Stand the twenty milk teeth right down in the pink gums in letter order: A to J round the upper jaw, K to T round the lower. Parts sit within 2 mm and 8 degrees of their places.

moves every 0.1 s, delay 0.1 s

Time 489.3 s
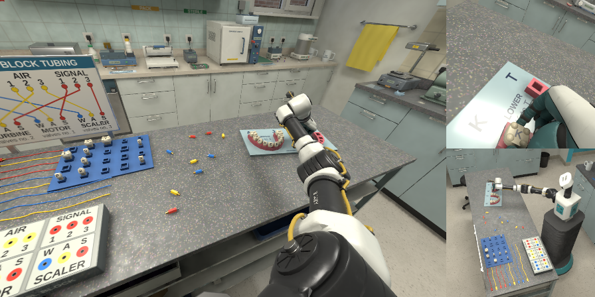C539 R598614430493597525597500526015t515526624i516567625m507545563r490542556l478542551e568579330 E454535

R496480498500499500500t500490500i500510500m500499504r500498502l500500502
R489479499500497500500t500493500i500508500m500498507r500499506l500499503
R481482500501495500500m500498507r500499505l501497504
R469487503501493500500m500500506r500500504l501498505
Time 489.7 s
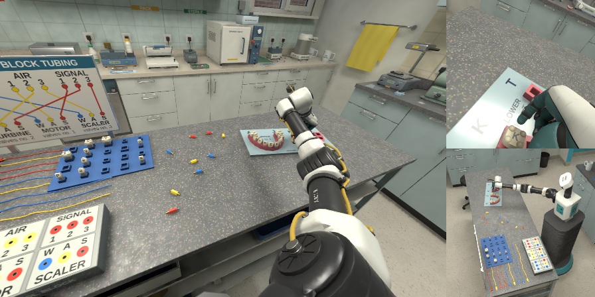C539 R596607431493597524596500528027t515518624i516576626m507544567r490540558l478541553e568577331 E454535

R459491505501491500500m500500505r500500502l500500503
R451494507501489501500r500500502l500500503
R447496507501488501500r500500502
R446497507502488501500r500500502l501499502
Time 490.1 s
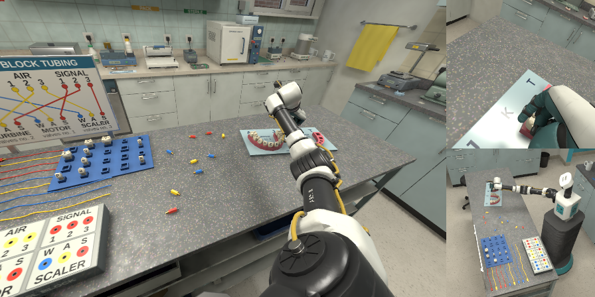C539 R576603435488596524591500542028t515517624i516577625m507543574r490540563l478539558e560582334 E454535

R447497507502488501500r500500502
R447497506501487501500r500500502
R447498505501487501500
R447498503501487501500
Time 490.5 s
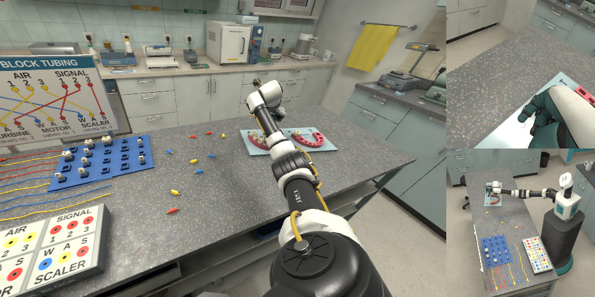C539 R552603438483596523581501558028t515517624i516577625m507543574r490540565l479539559e547587336 E454535

R446497502501488501500
R446497501502488501500
R447498500502487501500
R446498499501487502500
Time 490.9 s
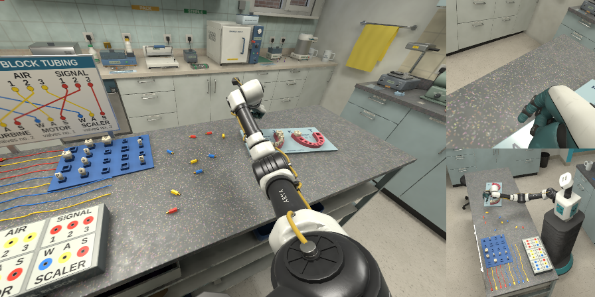C539 R532603439478595522571500571028t515517624i516577625m507543574r490540566l479539559e537589337 E454535

R446498497501487502500
R446498495501487501500
R447498493501487501500
R447499491501487502500
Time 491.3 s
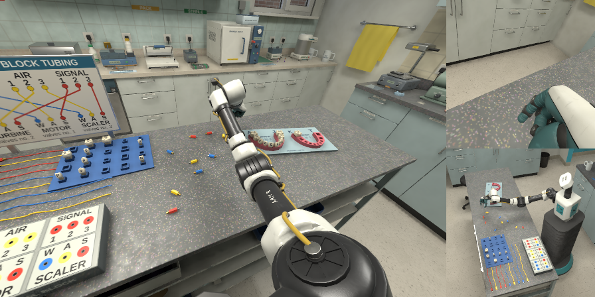C539 R508603439472594518555500583028t515517624i516577625m507543574r490540566l479539559e525590337 E454535

R447499489501487502500
R447499487501487502500
R448499486501487502500
R448499484501487501500
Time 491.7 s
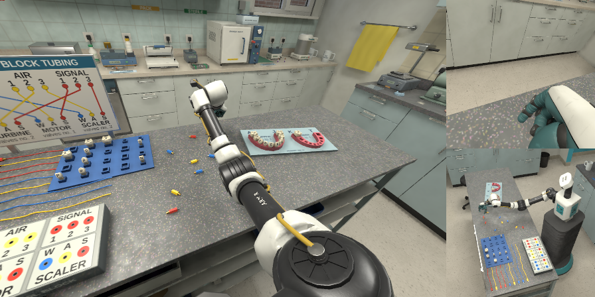C539 R484603435467594513538500593028t515517624i516577625m507543574r490540566l479539559e513591334 E454535

R449500482500488501500
R449501481500488502500
R450500480500487502500
R450500478500487502500
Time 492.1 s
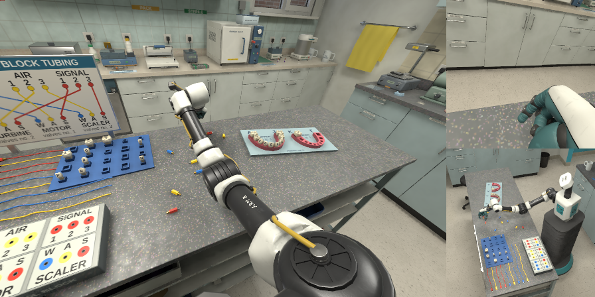C539 R462604428464593507520500598028t515517624i516577625m507543574r490540566l479539559e502592331 E454535

R451500477500488502500
R451500476500488502500
R451500476501487502500
R451501475501487501500
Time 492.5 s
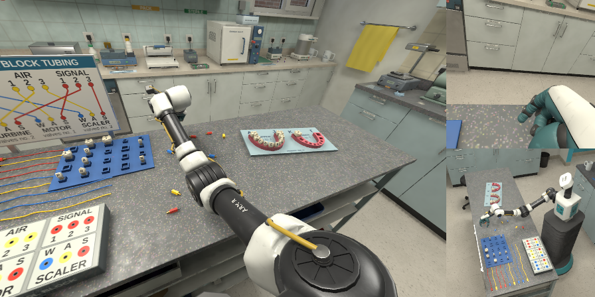C539 R440605418461592500501501600028t515517624i516577625m507543574r490540566l479539559e492591326 E454535

R453501475500488501500
R457500476500489502500
R462500478500490502500
R469500482500492501500
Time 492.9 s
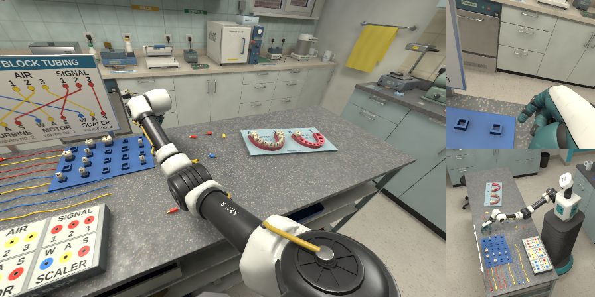C539 R420606408460591493483500598028t515517624i516577625m507543574r490540566l479539559e483588321 E454535

R476499486500494501500
R485500490500496501500
R492499493
R497499496
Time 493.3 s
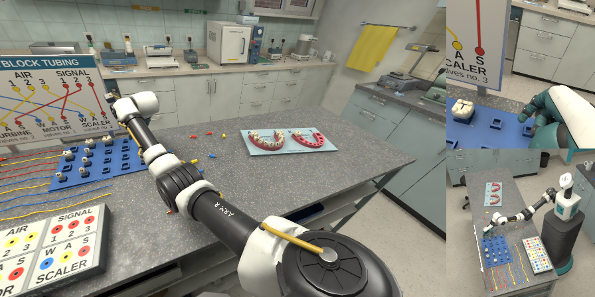C539 R409606402459591489473500596028t515517624i516577625m507543574r490540566l479539559e478585319 E454535

R499498498500500500500
hold
hold
hold
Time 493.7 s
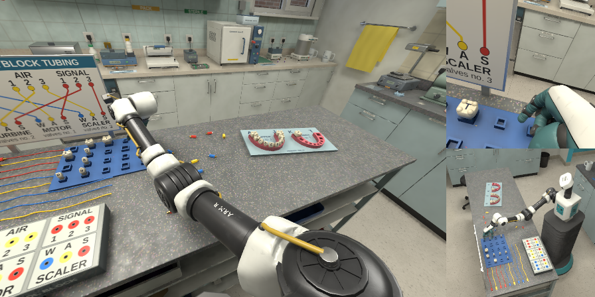C539 R408607401459591488473500596028t515517624i516577625m507543574r490540566l479539559e477585319 E454535

hold
R501498499
R502498500
hold
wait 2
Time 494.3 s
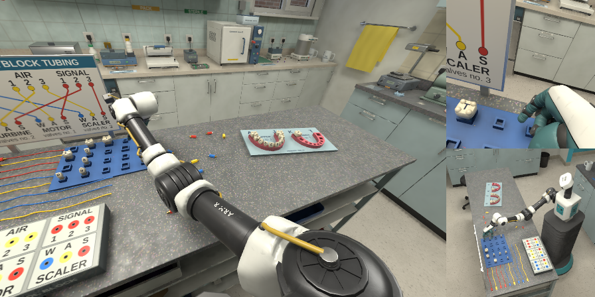C539 R408607402459591488473500596028t515517624i516577625m507543574r490540566l479539559e477585319 E454535

B502504503
B507514510
B514528519
R494499496 B519540526
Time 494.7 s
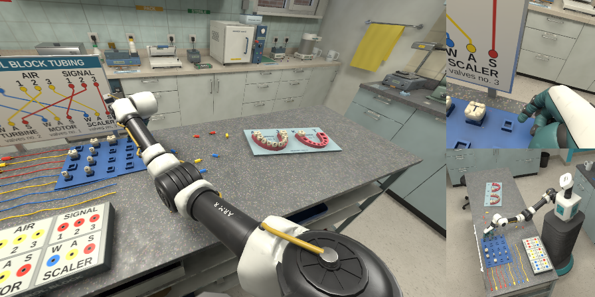C539 R407606402459590488473500596028t515517624i516577625m507543574r490540566l479539559e477585319 E454535

B521546530
B521545530
B518537525
B512525517
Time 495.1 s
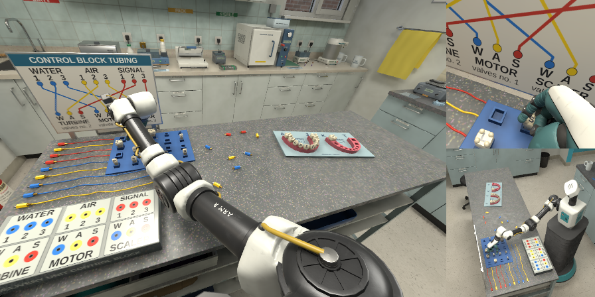C539 R408607402460591488473500596028t515517624i516577625m507543574r490540566l479539559e482585320 E454535

B505511508
hold
hold
hold
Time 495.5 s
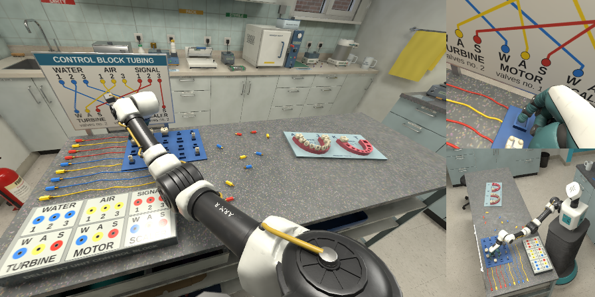C539 R409606402459591488473500596028t515517624i516577625m507543574r490540566l479539559e478586319 E454535

hold
hold
hold
hold
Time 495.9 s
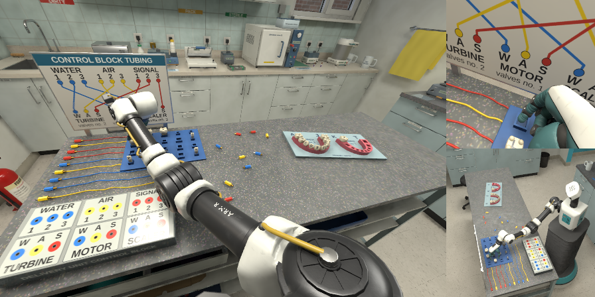C539 R408607402459591488473500596028t515517624i516577625m507543574r490540566l479539559e478585319 E454535

hold
hold
R500511498t500505500i500495500
R500523498
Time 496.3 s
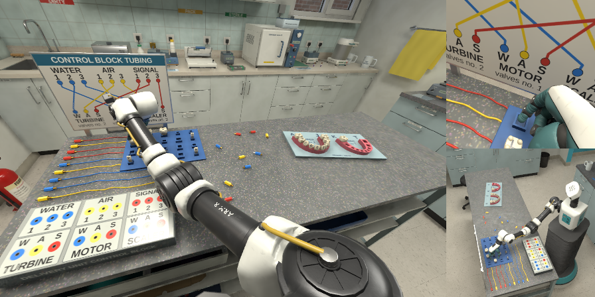C539 R408607402459591488473500596028t515517624i516577625m507543574r490540566l479539559e477585319 E454535

R501522498
R501510499t500504500i500495500
R501503498
R500499498t500503500i500495500
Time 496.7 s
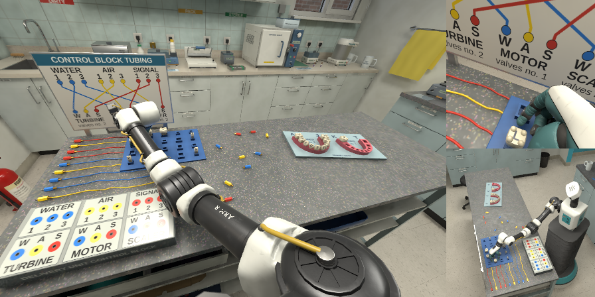C539 R408615402459591488473500596020t515522624i516570625m507543574r490540566l479539559e478588318 E454535

Rt500503500i500495500
Rt500503500i500495500
Rt500504500i500495500
Rt500504500i500495500
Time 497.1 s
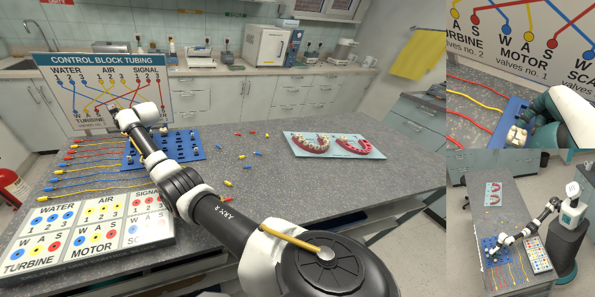C539 R408615402459591488473500596013t515525624i516565626m507543574r490540566l479539559e478588318 E454535

Rt500504500i500494500
Rt500504499i500494498
R501497498t500510497i501489496m500500497r500500497l500501498
R501492498t501516495i503485494l501500497
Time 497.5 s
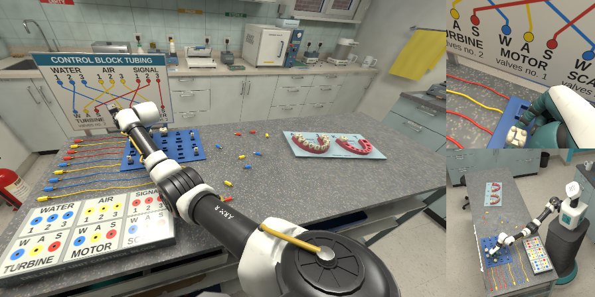C539 R408615402459591488473500596011t515526625i515562626m507543574r490540566l479539559e478588318 E454535

R501484499m500500497r500500497
R501475499t501516496i502485495m500500497r500500497l501500497
R504471499500501500500i502485495m500500497r500500497
R510472502500502500500m500500497r500500497l500500498
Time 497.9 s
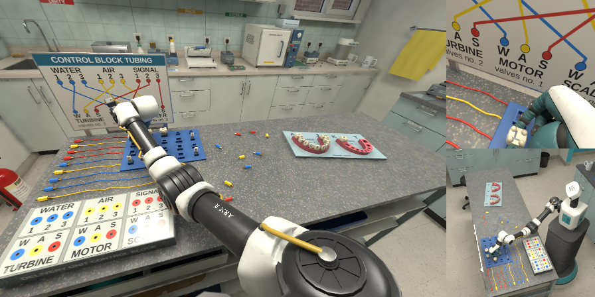C539 R408608402459591488473500596010t515527624i515561625m507544570r490540562l479539556e478587318 E454535

R517477505500503500500t502516496m500500497r500500497l500500498
R527483509500506500500
R537489512500508500500m500500497r500501498l500501498
R545493515500509500500
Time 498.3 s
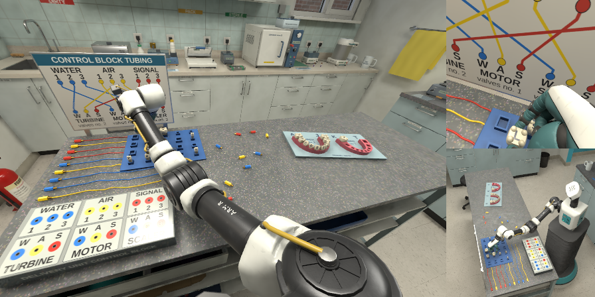C539 R420600407458591492481500598010t515528624i516562625m507544566r491540558l479539553e483588322 E454535

R550496516500510500500m500500497r499501498
R552497516500511500500
R552497516500511500500m500501498r499501499l500501499
R551496516500511499500
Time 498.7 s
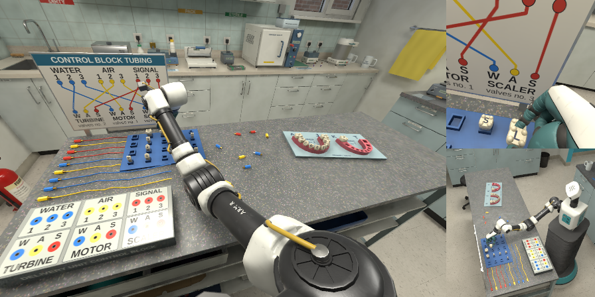C539 R439599413457590498495500600010t515528624i516562625m507544564r490541557l479540552e492593325 E454535

R551496516500511499500
R551497515500511500500r500502499l500501499
R551498514500510500500
R552498514500510500500
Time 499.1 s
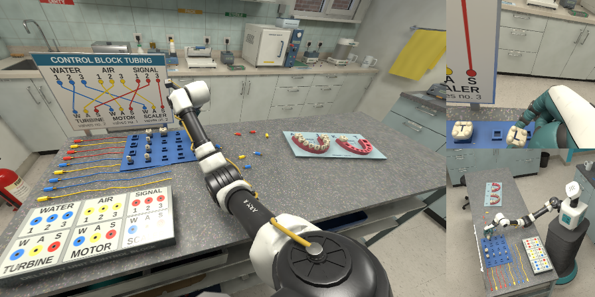C539 R462598421458591505512500599010t515528624i516562625m507545563r490542556l478542551e505596330 E454535

R553497514500511499500
R552497513500511499500
R551498512500511500500
R552498512500511500500
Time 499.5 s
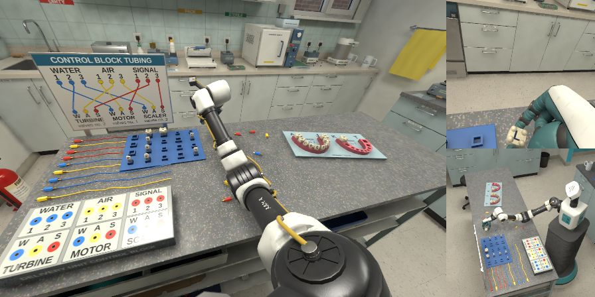C539 R484598428460591511528500596010t515528624i516562625m507545563r490543556l478542551e521596333 E454535

R553498511500511500500
R553499510500511500500
R553499510501511500500
R553499509501511499500
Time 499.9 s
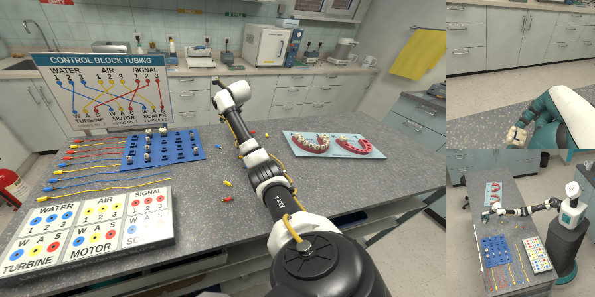C539 R507599434462591518543501590010t515528624i516562625m507545563r490543556l478542551e536594334 E454535

R553500508500511499500
R553500508500511500500
R553500508500511500500
R554499507500511500500
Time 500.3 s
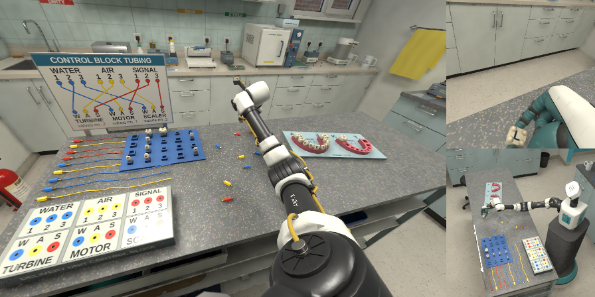C539 R531600439465591524558500582010t515528624i516562625m507545563r490543556l478542551e551590334 E454535

R554500506500511500500
R553501506501511500500
R552500506501511499500
R548500505500510499500
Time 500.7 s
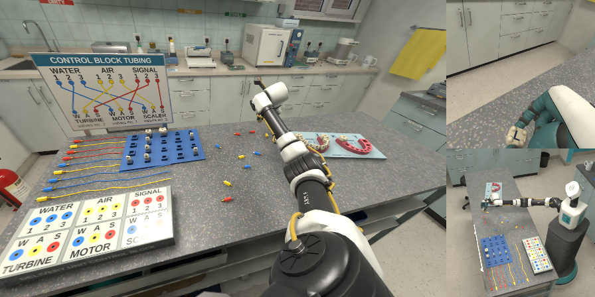C539 R554601443470591530570500571010t515528624i516562625m507545563r490543556l478542551e560584333 E454535

R543500504500509500500
R534500502500507500500
R526499500501506499500
R517499499501504499500
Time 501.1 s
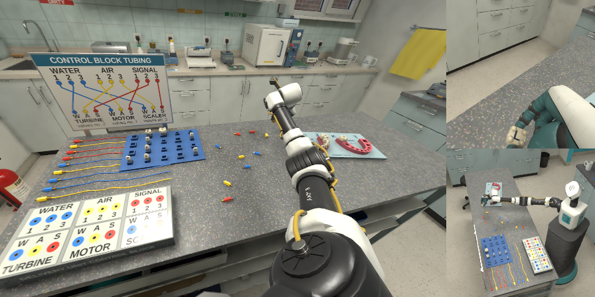C539 R571602445473591533578501562010t515528624i516562625m507545563r490543556l478542551e561579334 E454535

R510499499
R504498498500501500500
hold
Rt503516496
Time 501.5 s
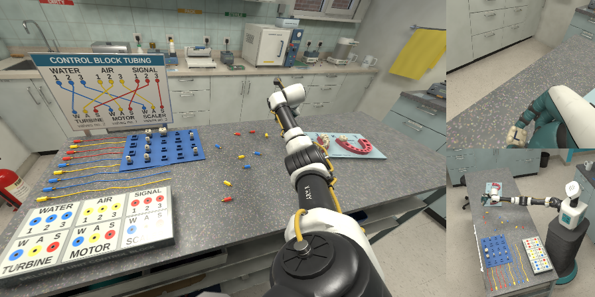C539 R575602446475591534580500560010t515528624i516562625m507545563r490543556l478542551e560578335 E454535

hold
hold
hold
R499497496
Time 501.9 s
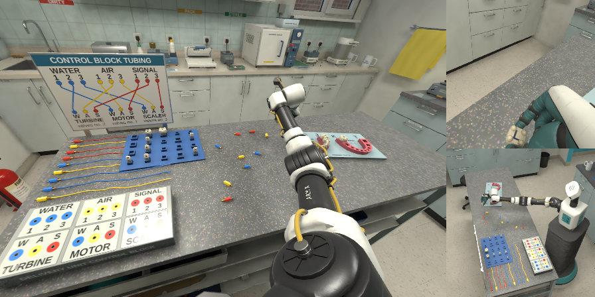C539 R575602446475591534580500560010t516528624i516562625m507545563r490543556l478542551e560578335 E454535

hold
hold
hold
B498498497
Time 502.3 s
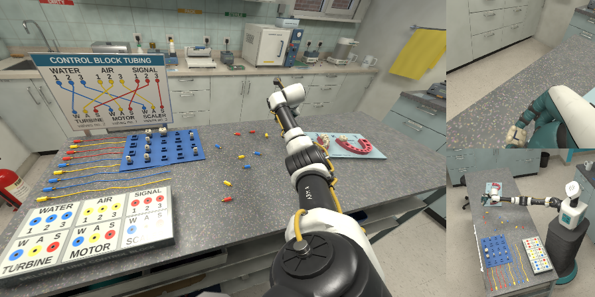C539 R575602446475591534580500560010t516528624i516562625m507545563r490543556l478542551e560579335 E454535

B493494487
B486488473
B480482460
B475478452
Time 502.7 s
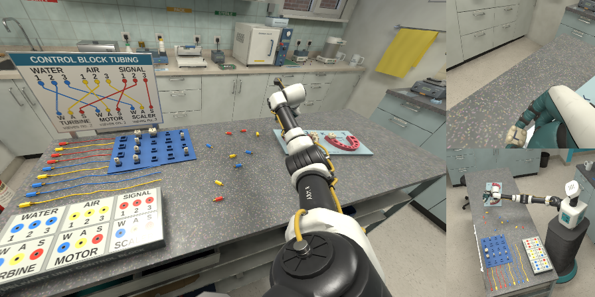C539 R576602446475591534580500560010t516528624i516562625m507545563r490543556l478542551e562578334 E454535

B473476448
B474477450
R495497496 B477480455
R495497496 B482484465
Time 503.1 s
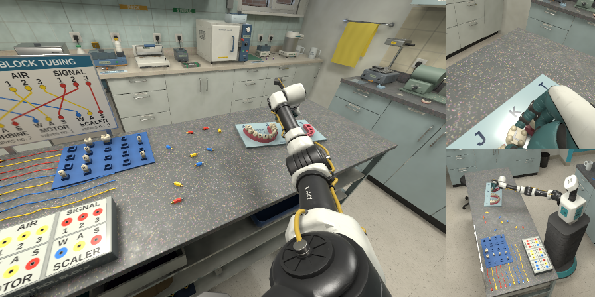C539 R575602445475591534580500560010t516528624i516562625m507545563r490543556l478542551e556578335 E454535

B489490479
hold
hold
Rt500516495
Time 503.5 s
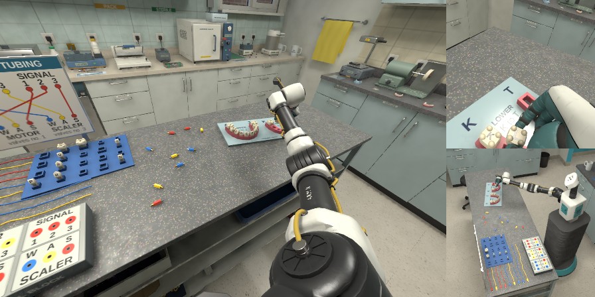C539 R574602445475591534580500560010t517528624i516562625m507545563r490543556l478542551e560579334 E454535

hold
hold
hold
hold
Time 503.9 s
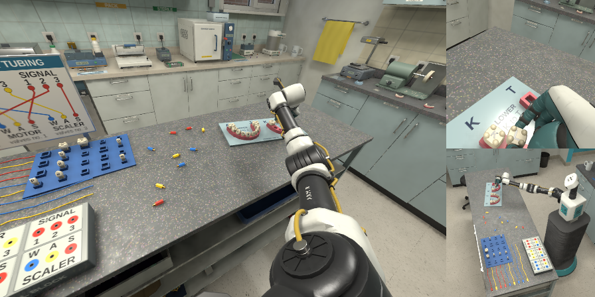C539 R575602446475591534580500560010t515528624i516562625m507545563r490543556l478542551e560579334 E454535

hold
R499506498
R500513499
R500512499
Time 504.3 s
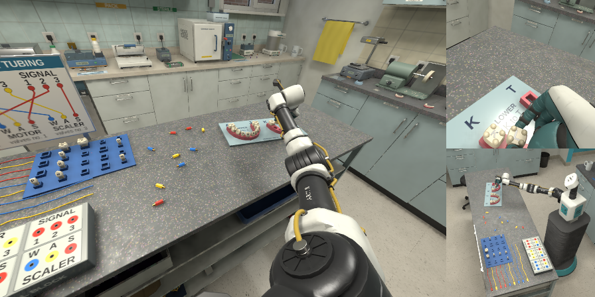C539 R575604446475591534580500560010t515528624i516562625m507545563r490543556l478542551e560579335 E454535

R500506498
hold
hold
hold
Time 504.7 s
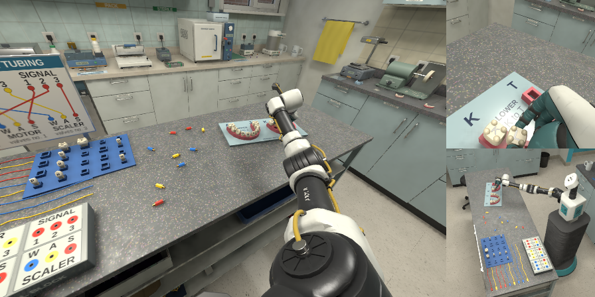C539 R575607446475591534580500560010t515528624i516562625m507545563r490543556l478542551e559580334 E454535

hold
R500498497
R500500497
R500502497
R500504497
R500504496
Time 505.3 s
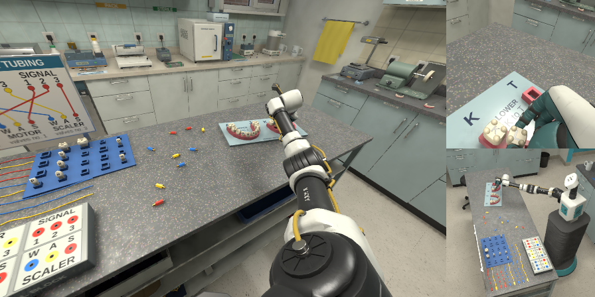C539 R575608446475591534580500560010t515528624i516562625m507545563r490543556l478542551e559581334 E454535

R500504496
R500503497
R500503497
R500503497
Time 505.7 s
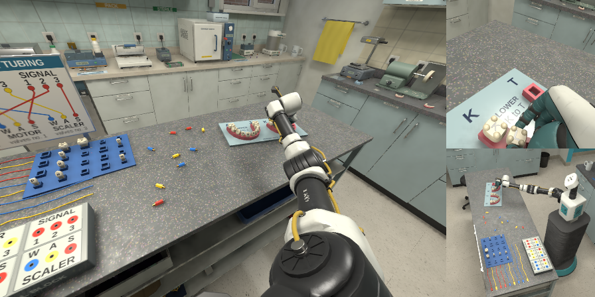C539 R575611446475591534580500560010t515528624i516562625m507545563r490543556l478542551e560582334 E454535

R500503497
R500503497
R500503497
R500503497t502516496
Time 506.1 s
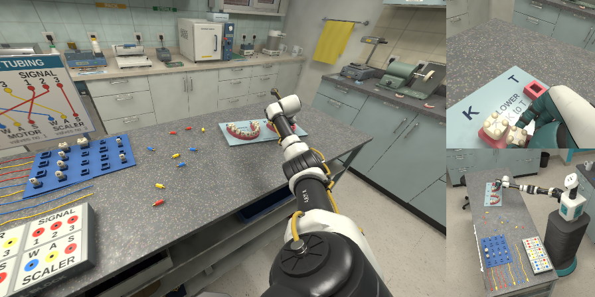C539 R575613446475591534580500560010t515528624i516562625m507545563r490543556l478542551e559582334 E454535

hold
hold
Rt501511497i501490497
R499498497t500503499i500497499
R499496497t500499500i500501500
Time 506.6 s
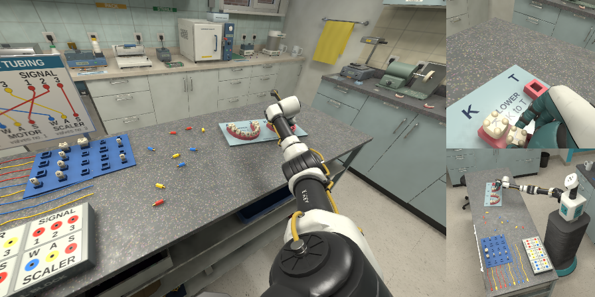C539 R575614446475591534580500560011t516528624i516562625m507545563r490543556l478542551e559583334 E454535

R500492497t500497500i500503500
R499485497t500495500i500506500m500500501
R496479496500499500500t500491500i500512500m500499505r500499502l500499501
R489478494500497500500t500494500i500509500m500499506r500498506l501498505
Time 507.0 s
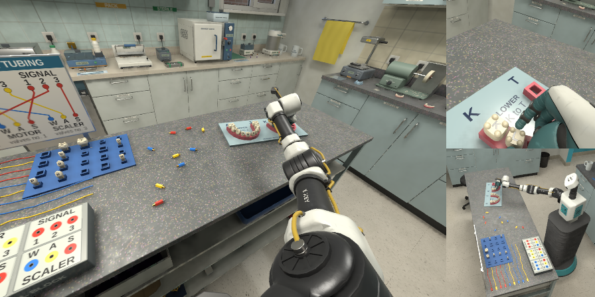C539 R575611446475591534580500560017t515524624i516567625m507545563r490543556l478542551e559582334 E454535

R480482493499496499500t500497500m499500506r500498504l500498504
R469487492498494499500m499500506r500497504l501499506
R458490490498492499500i499500500m499500505r500499505
R452493488498490498500l501499504
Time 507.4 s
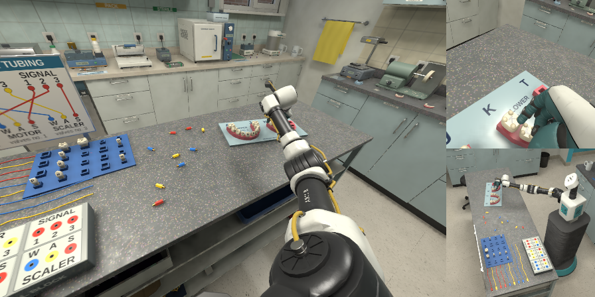C539 R561604443474592529574500567025t515519624i516574625m506544572r490539562l479540557e560583333 E454535

R448495488498489498500t500501500m500500502l500500502
R447496488498489498500r500500502
R447497488498489498500r500500501l500500501
R447497488498489498500
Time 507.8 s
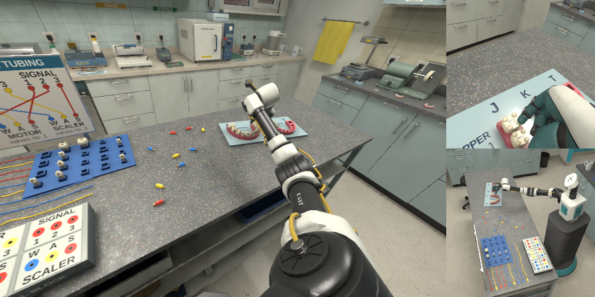C539 R541603439473593523564500577024t515520624i515575625m506543574r490540566l478539559e555587333 E454535

R447497487498489498500
R446497486498489498500
R447497486498489498500
R447497486499489497500
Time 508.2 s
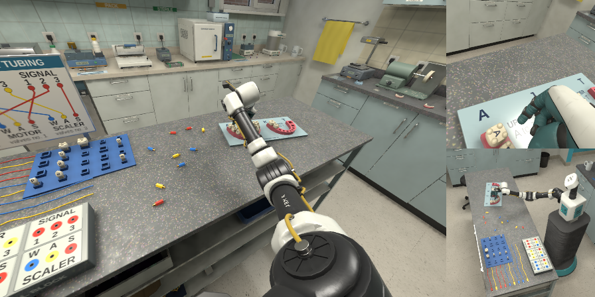C539 R518603434473595516551500586024t515520624i515575625m506543574r490540566l479539560e542592334 E454535

R447498485499489497500
R447498485499489498500
R448498484499489497500
R448499483499489497500
